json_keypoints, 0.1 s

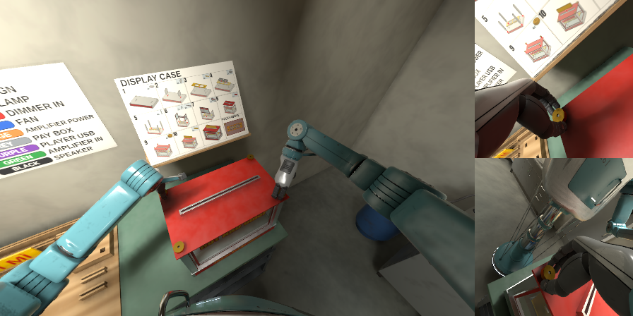R 439 -155 292, -1 0 -100, -83 56 1, 26, tips 15 22 124, 21 65 125, 4 62 125. L 444 269 293, 0 0 -100, -83 -55 0, 26, tips 15 -22 124, 21 -65 126, 4 -62 126. Base. Head 0 45. Camera 96 0 804, 71 0 -70, 0 -100 0
{"right": {"points": [439.5, -155.8, 411.7, 458.1, -168.3, 291.5, 419.8, -142.5, 291.8], "thumb": [14.8, 22.3, 124.2], "index": [20.8, 65.3, 125.0], "middle": [4.5, 61.7, 125.3]}, "left": {"points": [443.9, 268.5, 413.2, 424.4, 255.9, 293.2, 462.9, 281.4, 293.1], "thumb": [14.6, -22.2, 124.2], "index": [21.1, -65.3, 125.7], "middle": [4.4, -61.6, 125.8]}, "base": [0.0, 0.0, 0.000], "head": [0.001, 0.780]}

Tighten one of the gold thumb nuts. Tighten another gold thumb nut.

{"right": {"points": [438.5, -155.9, 411.7, 454.9, -171.0, 291.7, 423.2, -139.9, 291.7], "thumb": [14.9, 22.5, 124.2], "index": [20.7, 66.3, 125.0], "middle": [4.5, 56.7, 125.3]}, "left": {"points": [443.9, 267.5, 412.2, 430.2, 261.9, 292.2, 457.2, 273.4, 292.1], "thumb": [15.6, -29.2, 123.2], "index": [21.1, -58.3, 124.7], "middle": [4.4, -60.6, 124.8]}, "head": [0.003, 0.779]}
